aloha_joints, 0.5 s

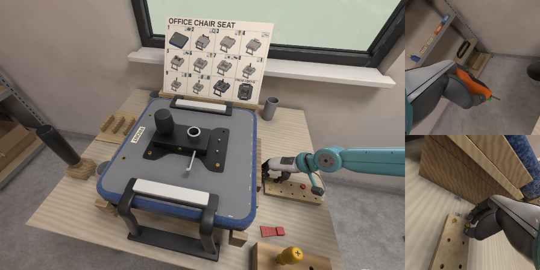R joints 79 67 -117 97 101 -13 -36, 432 -314 44, 0 -1 -100, 65 76 0, 18, tips 15 31 124, 24 65 125, 6 64 125. L joints 70 58 -41 66 37 -80 43, 583 599 300, -2 5 -100, -67 -74 -2, 35, tips 22 -21 124, 23 -71 126, 7 -69 125. Torso joints 291. Base. Camera 152 -11 645, 66 -9 -75, -14 -99 0
[1.224, 1.013, -0.708, 1.149, 0.648, -1.398, 0.756, 0.36, 0.022, -0.021, 0.124, 0.023, -0.071, 0.126, 0.007, -0.069, 0.125, 1.377, 1.165, -2.035, 1.698, 1.763, -0.226, -0.628, 0.19, 0.015, 0.031, 0.124, 0.024, 0.065, 0.125, 0.006, 0.064, 0.125, 0.291, 0.000, 0.000, 0.000]

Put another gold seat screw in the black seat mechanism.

[1.226, 1.013, -0.708, 1.151, 0.649, -1.401, 0.756, 0.21, 0.022, -0.063, 0.107, 0.021, -0.047, 0.118, 0.005, -0.050, 0.118, 1.338, 1.149, -2.013, 1.671, 1.796, -0.212, -0.671, 0.15, 0.015, 0.032, 0.124, 0.024, 0.060, 0.125, 0.006, 0.061, 0.125, 0.292, 0.000, 0.000, 0.000]
